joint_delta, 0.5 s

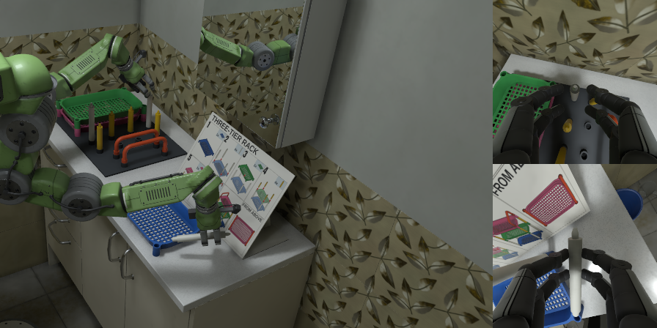R joints 45 -16 78 47 58 -120 133, 463 -476 89, 34 8 -94, -63 -72 -29, 13, tips 18 -13 146, 18 15 146, -18 15 146, -18 -14 145. L joints -2 33 37 45 153 92 -117, 791 175 198, 61 -2 -79, -3 -100 0, 34, tips 19 25 147, 18 -25 147, -18 -25 147, -18 25 147. Torso joints 744. Base. Camera -521 -1215 1142, 70 47 -54, 62 -77 14

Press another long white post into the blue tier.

R590332537662651531293487t500527485i500461476m500462477r500537477 L500501499500500499500499t500500500i500501500m500500500r500500500 B500500500
